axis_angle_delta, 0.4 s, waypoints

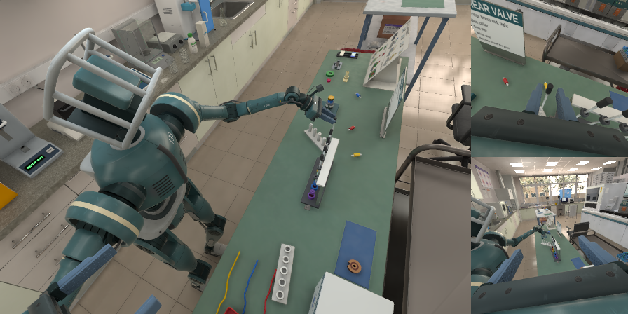R 309 -332 601, 38 92 -10, 92 -36 15, 110. L 623 502 218, 86 0 -51, -1 -100 -1, 27. Base. Camera 512 -354 924, -27 60 -75, 95 28 -12

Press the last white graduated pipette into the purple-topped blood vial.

right position: -0.1 0.0 0.0
left position: 1.3 0.0 -0.7; rotation: 0.55 -0.73 0.41 0.2
base: 0.0 0.0 0.0
